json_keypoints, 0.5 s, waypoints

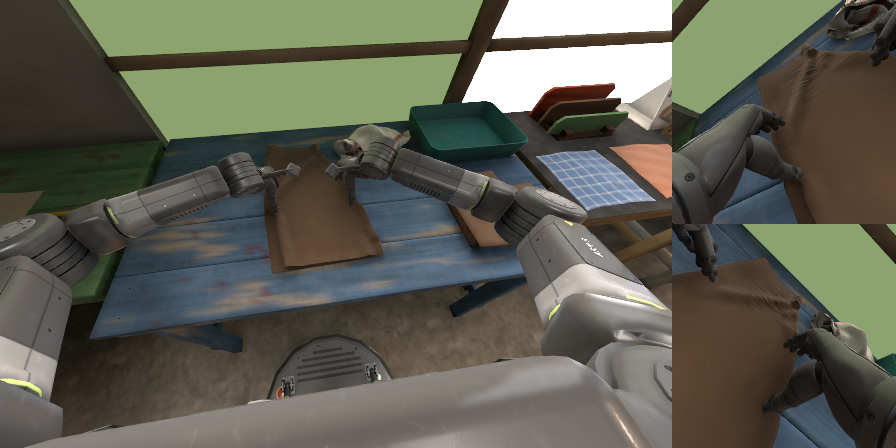R 570 -108 816, -1 7 -100, 97 24 1, 93, tips 15 -7 124, 21 101 125, 4 101 125, -12 102 121, -28 101 104. L 564 102 816, 1 -7 -100, -100 -3 -1, 77, tips 15 -6 127, 21 -97 127, 4 -98 126, -13 -101 122, -27 -99 105. Base. Head -8 52. Camera 102 -11 1334, 55 -8 -83, -14 -99 1
{"right": {"points": [570.4, -116.5, 935.4, 514.7, -121.6, 815.0, 624.8, -94.6, 816.3], "thumb": [15.3, -7.0, 124.3], "index": [20.6, 101.4, 125.2], "middle": [3.9, 101.3, 125.4], "ring": [-12.5, 101.9, 121.4], "little": [-27.8, 101.1, 104.1]}, "left": {"points": [562.6, 110.3, 936.1, 515.9, 100.5, 815.9, 612.5, 103.2, 817.0], "thumb": [15.2, -6.0, 126.6], "index": [20.8, -97.5, 126.6], "middle": [3.8, -97.9, 125.5], "ring": [-12.8, -100.7, 121.7], "little": [-27.1, -99.1, 105.1]}, "base": [0.0, 0.0, 0.000], "head": [-0.139, 0.908]}

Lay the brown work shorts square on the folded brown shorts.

{"right": {"points": [570.1, -116.3, 929.5, 514.3, -121.4, 809.2, 624.8, -94.4, 810.5], "thumb": [15.4, -7.4, 124.3], "index": [20.8, 102.4, 125.5], "middle": [4.2, 100.6, 125.4], "ring": [-12.6, 101.6, 121.5], "little": [-27.8, 101.3, 104.2]}, "left": {"points": [562.3, 110.3, 929.7, 508.4, 100.3, 809.4, 619.5, 103.4, 810.7], "thumb": [15.1, 6.0, 124.2], "index": [20.8, -99.7, 125.2], "middle": [3.7, -99.8, 125.5], "ring": [-12.8, -100.5, 121.7], "little": [-27.6, -101.3, 104.4]}, "head": [-0.141, 0.908]}
